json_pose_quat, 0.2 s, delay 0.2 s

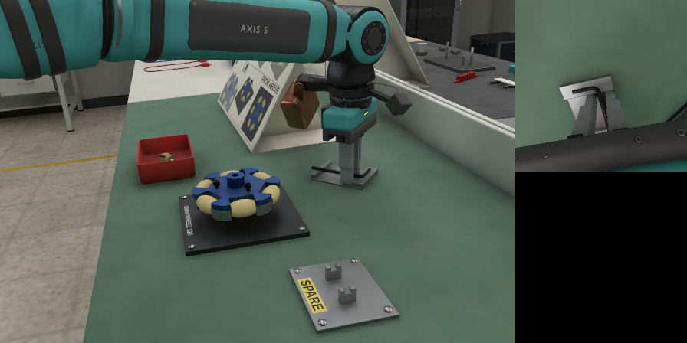R 928 31 867, 0 0 -100, -90 -44 0, 16. Camera 441 -515 1194, 45 80 -40, 85 -52 -6
{"arm": {"position": [0.928, 0.031, 0.867], "rotation": [0.002, 0.847, -0.531, 0.001], "gripper": 0.016}}

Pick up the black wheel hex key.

{"arm": {"position": [0.928, 0.031, 0.866], "rotation": [-0.002, 0.847, -0.531, 0.003], "gripper": 0.000}}
